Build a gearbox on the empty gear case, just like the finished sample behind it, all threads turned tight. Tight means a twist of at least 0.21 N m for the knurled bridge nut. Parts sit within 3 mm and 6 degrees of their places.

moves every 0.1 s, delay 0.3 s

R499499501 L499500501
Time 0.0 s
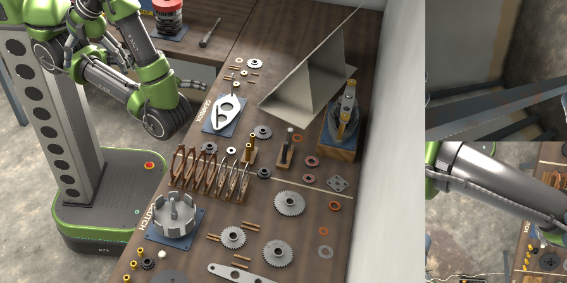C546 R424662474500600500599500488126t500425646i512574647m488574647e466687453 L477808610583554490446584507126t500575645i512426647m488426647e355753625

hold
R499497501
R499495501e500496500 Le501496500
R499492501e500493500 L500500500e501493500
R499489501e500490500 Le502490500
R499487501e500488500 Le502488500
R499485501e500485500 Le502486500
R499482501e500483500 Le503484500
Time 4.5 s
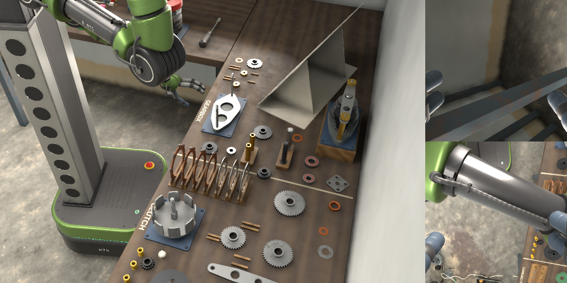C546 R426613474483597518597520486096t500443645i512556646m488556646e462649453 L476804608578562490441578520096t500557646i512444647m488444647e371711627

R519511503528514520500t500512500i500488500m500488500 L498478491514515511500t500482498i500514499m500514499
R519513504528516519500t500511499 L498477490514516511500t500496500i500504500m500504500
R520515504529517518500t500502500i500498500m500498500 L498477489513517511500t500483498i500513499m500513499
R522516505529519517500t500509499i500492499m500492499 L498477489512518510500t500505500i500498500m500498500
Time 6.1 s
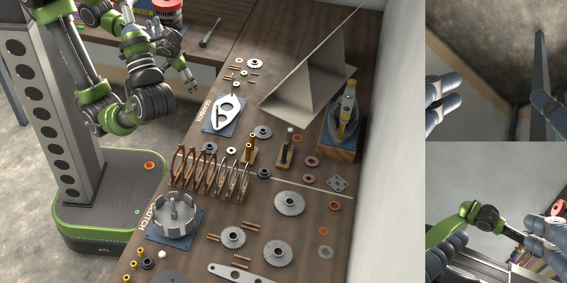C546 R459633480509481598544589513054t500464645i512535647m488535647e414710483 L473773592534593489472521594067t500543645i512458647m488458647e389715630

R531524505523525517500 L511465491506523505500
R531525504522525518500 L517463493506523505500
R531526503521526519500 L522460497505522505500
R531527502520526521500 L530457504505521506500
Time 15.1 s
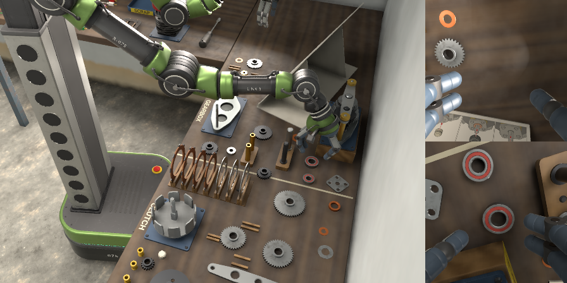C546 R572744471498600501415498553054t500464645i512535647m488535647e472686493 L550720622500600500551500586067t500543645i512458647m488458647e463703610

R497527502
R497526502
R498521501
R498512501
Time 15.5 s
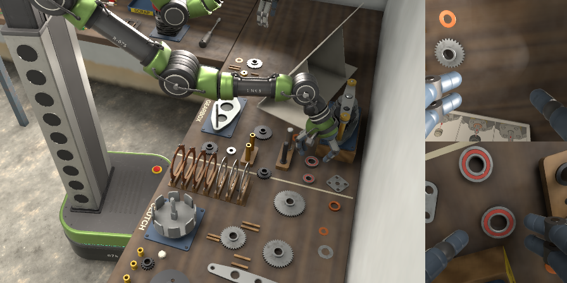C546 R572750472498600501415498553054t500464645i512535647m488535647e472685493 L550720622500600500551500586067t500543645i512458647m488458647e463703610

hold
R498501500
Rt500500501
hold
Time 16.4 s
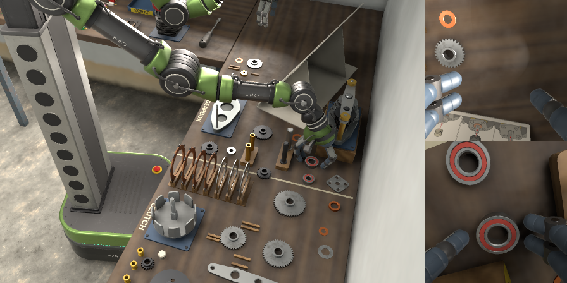C546 R572755472499600501415499553054t500464646i512535647m488535647e472685493 L550720622500600500551500586067t500543645i512458647m488458647e463703610

hold
Rt500505500i500495500m500495500
Rt500505500i500495500m500495500
Rt500505500i500495500m500495500
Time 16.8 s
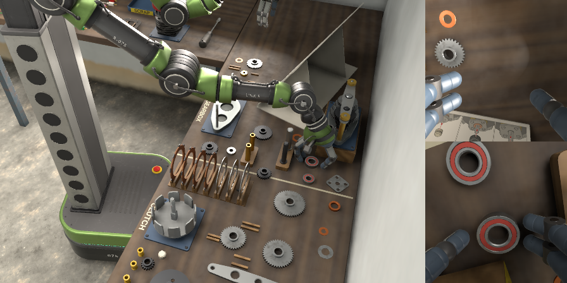C546 R572755472499600501415499553051t500465646i512533647m488533647e472685493 L550720622500600500551500586067t500543645i512458647m488458647e463703610

Rt500505500i500495500m500495500
Rt500505500i500495500m500495500
Rt500505500i500495500m500495500
Rt500501500i500495500m500495500
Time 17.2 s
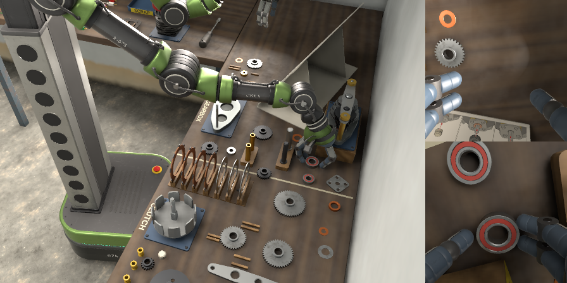C546 R572755472499600501415499553040t500470646i512527647m488527647e472685493 L550720622500600500551500586067t500543645i512458647m488458647e463703610

Rt500505499i500497499m500498499
Rt500512497i500493498m500493498
Rt500519494i500489496m500489496
R498498500t500519494i500488496m500488496
R498493500i500487496m500487496
R498484500
R499473500
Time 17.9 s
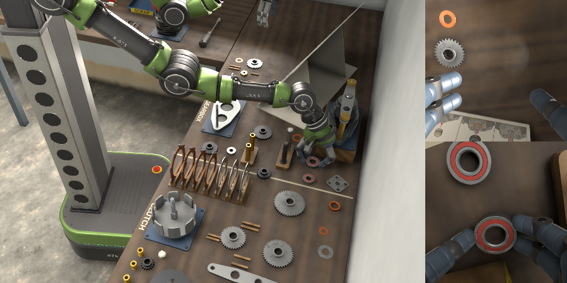C546 R572755472499600501415499553034t500473645i512524646m488523646e472685493 L550720622500600500551500586067t500543645i512458647m488458647e463703610

R498461501
R497451503
R492445507
R485445514500499500500
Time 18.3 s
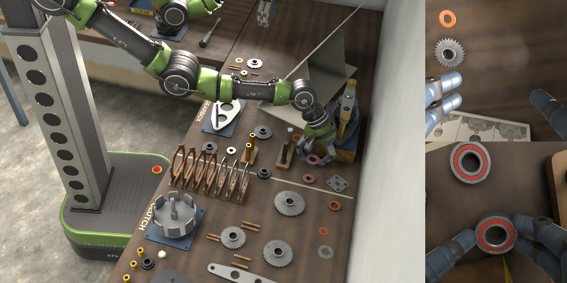C546 R572750472499600501415498553034t500473645i512524646m488524646e471686493 L550720622500600500551500586067t500543645i512458647m488458647e463703610

R476449522500497501500
R468455530500496501500
R462462536500495501500
R458469540500494501500
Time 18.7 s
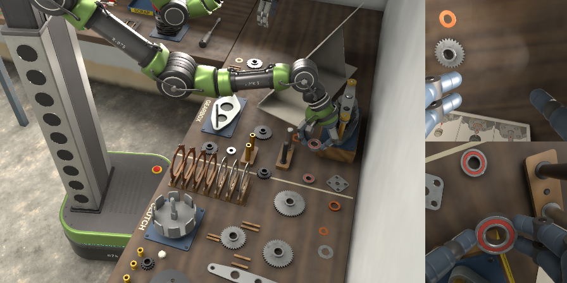C546 R569733475499600501415499552034t500473645i512524646m488524646e468690495 L550720622500600500551500586067t500543645i512458647m488458647e463703610

R455477543500493501500
R454483544500493501500
R453488545500492501500
R452491546501492501500
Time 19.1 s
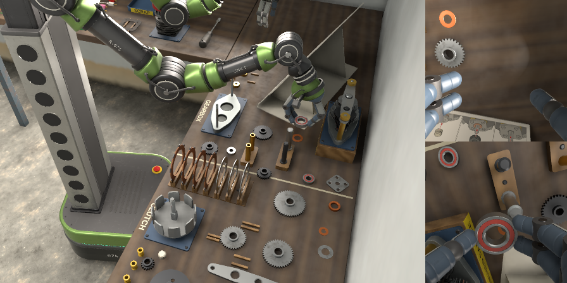C546 R557720487499600501412499547033t500473645i512524646m488524646e460697500 L550720622500600500551500586067t500543645i512458647m488458647e463703610

R452495546501491501500
R452497546501491501500
R452500546500490501500
R452503546500490501500
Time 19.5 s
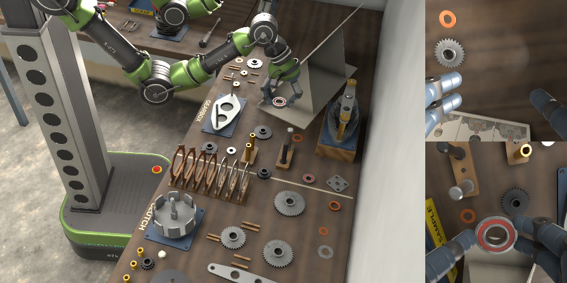C546 R542716502498600501408498539033t500473645i512524646m488524646e450704506 L550720622500600500551500586067t500543645i512458647m488458647e463703610

R452505545500489501500
R454507543500489501500
R458508539501489501500
R464509534501490501500
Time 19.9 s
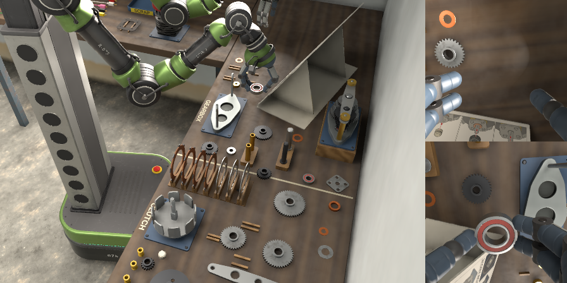C546 R526716518498600500404498528033t500473645i512524646m488524646e439710510 L550720622500600500551500586067t500543645i512458647m488458647e463703610

R472509526501492501500
R480509518
R488507510500497501500
R494504504
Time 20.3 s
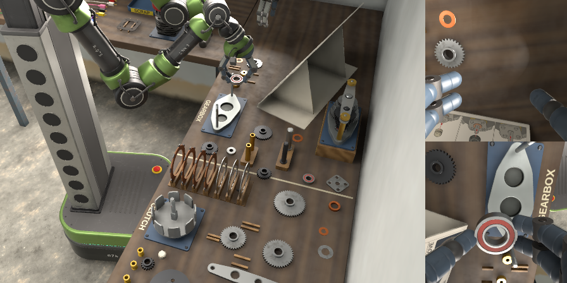C546 R513719532497600500401497516033t500473645i512524646m488524646e429713512 L550720622500600500551500586067t500543645i512458647m488458647e463703610

hold
hold
hold
hold
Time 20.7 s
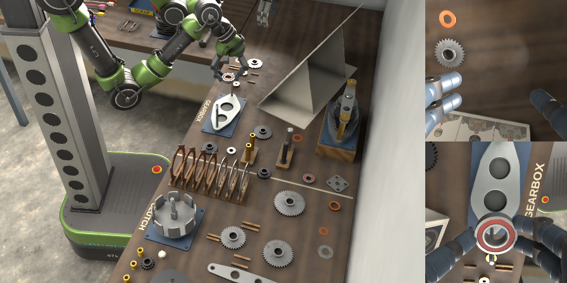C546 R509721535496600500401496512033t500473645i512524646m488524646e427714512 L550720622500600500551500586067t500543645i512458647m488458647e463703610

hold
R499505500
R498513500
R498522499
R498529499
R498534498500500499500
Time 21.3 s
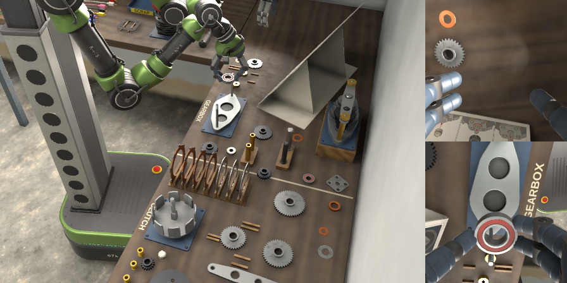C546 R509722535496600500401496512033t500473645i512524646m488524646e426714512 L550720622500600500551500586067t500543645i512458647m488458647e463703610

R498537499
R498537499
R498536499
R498532499
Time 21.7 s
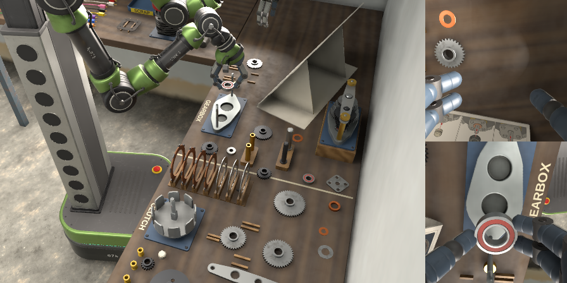C546 R509732535496600500401496512033t500473645i512524646m488524646e420715509 L550720622500600500551500586067t500543645i512458647m488458647e463703610

R498527499
R499520499
R499514499
R499509500i500486496m500486496
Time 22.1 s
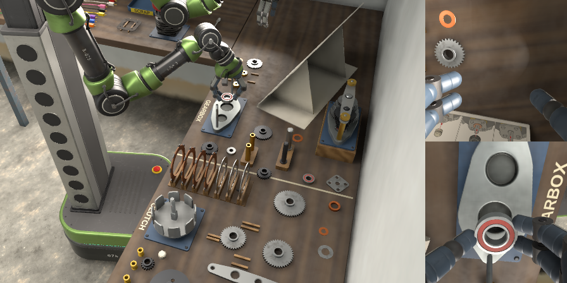C546 R508743535497600500401497512033t500473645i512524646m488524646e417716508 L550720622500600500551500586067t500543645i512458647m488458647e463703610

R499506500
hold
hold
hold
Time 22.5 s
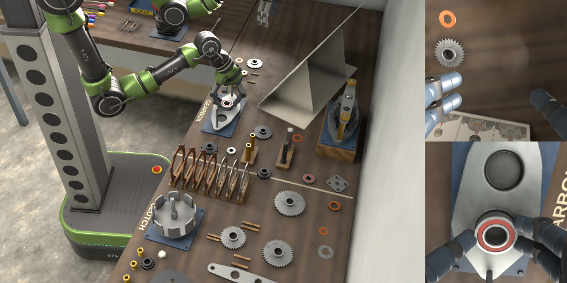C546 R508750535497600500401497513033t500473645i512524646m488524646e415716507 L550720622500600500551500586067t500543645i512458647m488458647e463703610

Rt500508498i500493498m500493498
R499500500501499500500t500501500i500499500m500499500
Rt500498500i500501500m500501500
Rt500497500i500502500m500502500
R499498499500500500500t500496500i500503500m500503500
R499496499500501499500t500497500
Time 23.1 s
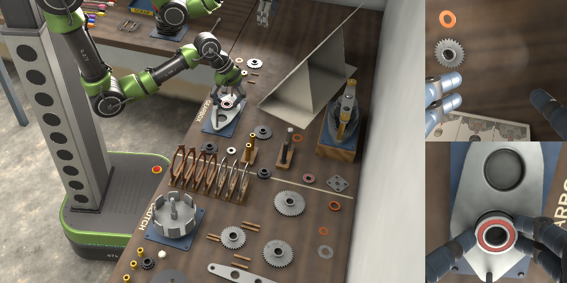C546 R508750535497600501401497512035t500472645i512525647m488525647e414716507 L550720622500600500551500586067t500543645i512458647m488458647e463703610

R499491499499501498500i500503500m500503500
R498487499t500500501i500503500m500503500
R498489499500500498500
hold
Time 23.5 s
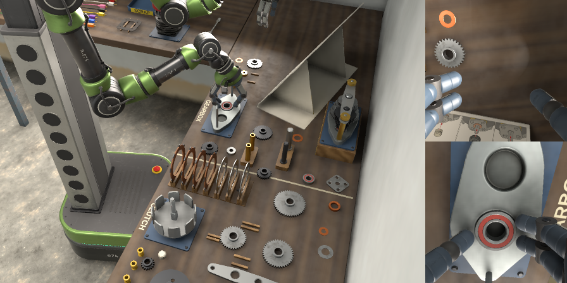C546 R508749535498600501401498512042t500469645i512528647m488528647e414716507 L550720622500600500551500586067t500543645i512458647m488458647e464703610

hold
hold
Rt500499500
hold
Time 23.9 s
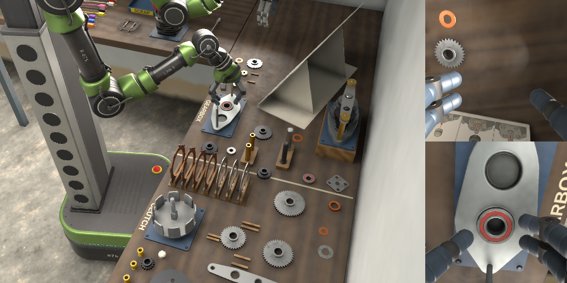C546 R508746534500600500401500512044t500469646i512530647m488530647e414716507 L550720622500600500551500586067t500543645i512458647m488458647e463703610

hold
Rt500505500i500495500m500495500
Rt500512500i500487500m500488500
Rt500512500m500488500
Rt500506500i500495500m500495500
Rt500505499i500496499m500496499
Rt500504500i500496500m500496500
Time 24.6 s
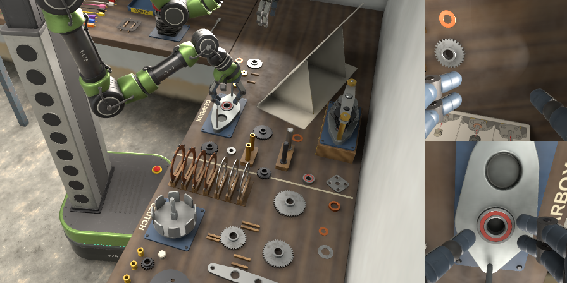C546 R508746534500600501401500512030t500476646i512523647m488523647e414716507 L550720622500600500551500586067t500543645i512458647m488458647e463703610

Rt500503499i500497499m500497499
Rt500506498i500494499m500494499
Rt500501500i500499500m500499500
Rt500504499i500497499m500497499
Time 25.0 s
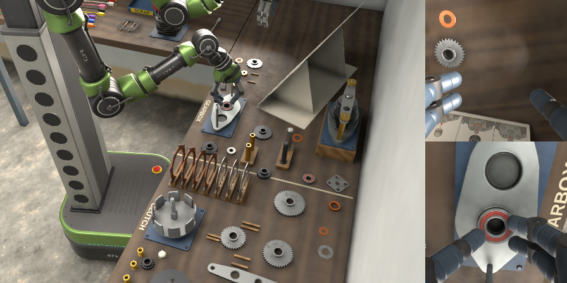C546 R508746534500600501401500512018t500482645i512517647m488517647e414716507 L550720622500600500551500586067t500543645i512458647m488458647e463703610

R499500500t500499501i500499500m500500501
R499503500t500503499i500496499m500497499
R499508500499500500500t500498501i500501501m500501501
R499511500
R499513500
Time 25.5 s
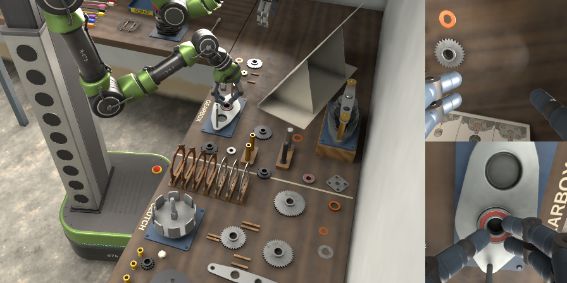C546 R508746534500600501401500512011t500486644i512514646m488514646e414716507 L550720622500600500551500586067t500543645i512458647m488458647e463703610

R499514499
R499515499
R499517498t500498501
R499519498i500501501m500502501
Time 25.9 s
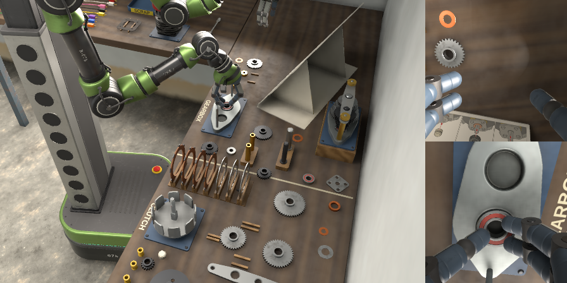C546 R508749535500600500401500512012t500485645i512514646m488514646e413716507 L550720622500600500551500586067t500543645i512458647m488458647e463703610

hold
R498519498t500502500i500498500m500498500
Rt500506498i500494499m500495499
R498518498t500508497i500493498m500493498
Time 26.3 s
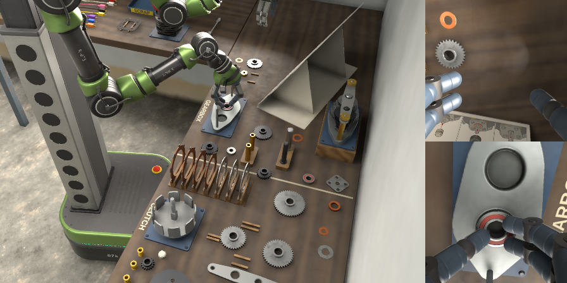C546 R508749535501600500401501512012t500486644i512515645m488515645e413716507 L549720622500600500551500586067t500543645i512458647m488458647e464703610

R497511498t500504499i500497500m500495500
R499501498t500498502i500501502m500498502
R501492498t500497502i500503503
R501485498t500499501i500502502m500499502
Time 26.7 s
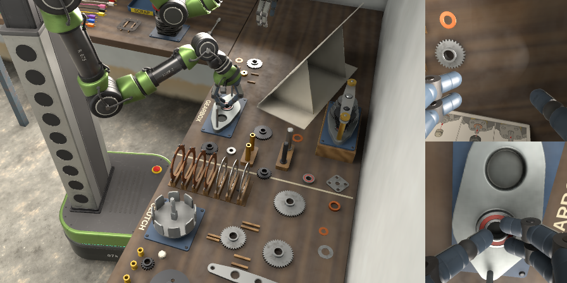C546 R508750535501600500401501512005t500490642i512511644m488514644e413716507 L549720622500600500551500586067t500543645i512458647m488458647e464703610

R499482499t500493502i500505502m500503502
R497482500t500494502
hold
hold
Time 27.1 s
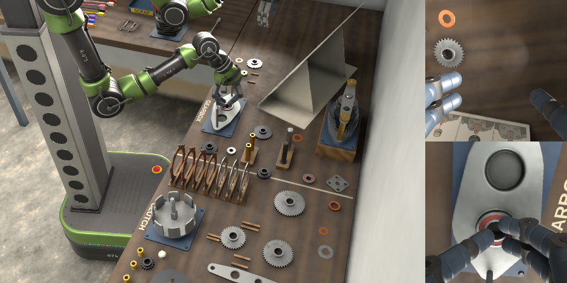C546 R509748534499600500401499512005t500489644i512511645m488512645e414717507 L551721622500600500551500586067t500543645i512458647m488458647e464703610

hold
hold
R501495497t500493500i500507500m500507500
R503489494500501500500t500485500i500515500m500515500
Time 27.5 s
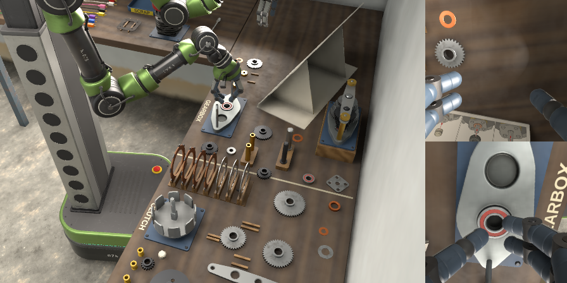C546 R508744535500600500401500512014t500484645i512515647m488515647e414716507 L550720622500600500551500586067t500543645i512458647m488458647e463703610

R508482487500503500500t500485500i500515500m500515500
R515477479500506500500
R524475468500508500500
R531474458500510500500
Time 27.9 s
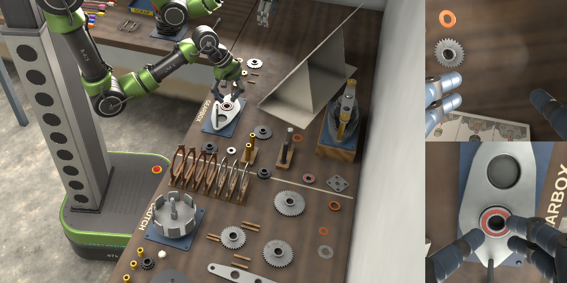C546 R508743534500600500401500513026t500477646i512521647m488521647e415716507 L550720622500600500551500586067t500543645i512458647m488458647e464703610

R536475451500511500500
R538476447500511500500
R539478446500511500500
R540480445500510500500
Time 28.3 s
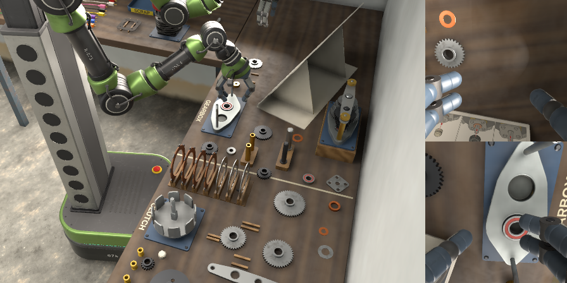C546 R517734523499600500403499522046t500467646i512531647m488531647e426714508 L550720622500600500551500586067t500543645i512458647m488458647e463703610

R541483445500510500500
R541486444499509500500
R541489444499509500500
R541492444499508500500
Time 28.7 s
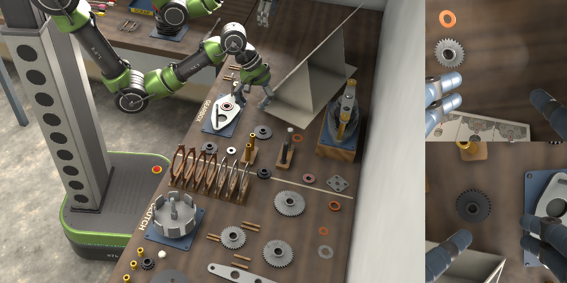C546 R531727504499600501406499534047t500467646i512531647m488531647e440710504 L550720622500600500551500586067t500543645i512458647m488458647e463703610

R541495444500507499500
R541500444500507499500
R541506444500506499500
R540513446500506500500
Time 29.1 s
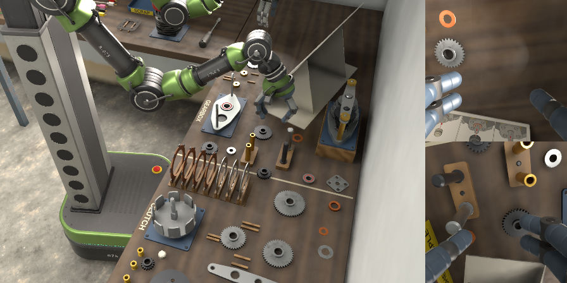C546 R545724485498600501410498544047t500467646i512531647m488531647e453702498 L550720622500600500551500586067t500543645i512458647m488458647e463703610

R536522451
R531531458500504499500
R522537469
R514539479499502499500
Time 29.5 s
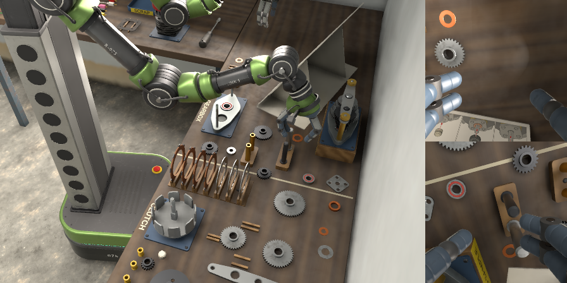C546 R559726466498600501414497550047t500467646i512531647m488531647e464693490 L550720622500600500551500586067t500543645i512458647m488458647e463703610

R507533489
R502525496
R500514499
R499507501500500499500
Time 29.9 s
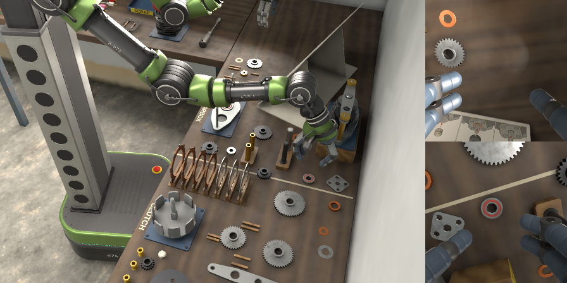C546 R566737456498600502415497553047t500467646i512531647m488531647e468688486 L550720622500600500551500586067t500543645i512458647m488458647e463703610

hold
hold
hold
R498504500
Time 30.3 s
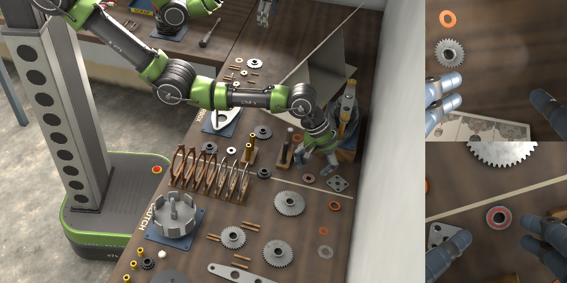C546 R567743455498600501415498553047t500467646i512531647m488531647e469687485 L550720622500600500551500586067t500543645i512458647m488458647e463703610

R498511501
R497520501
R497527502
R497526501
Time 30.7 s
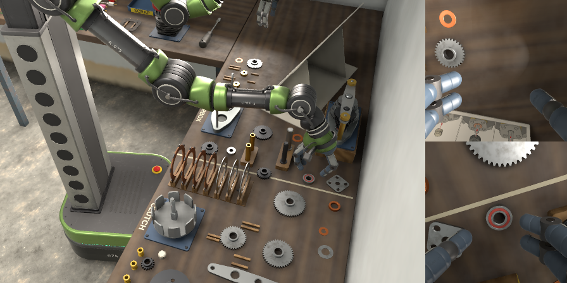C546 R567745455498600501415498553047t500467646i512531647m488531647e469688485 L550720622500600500551500586067t500543645i512458647m488458647e463703610

R498521501
R498512500
hold
hold
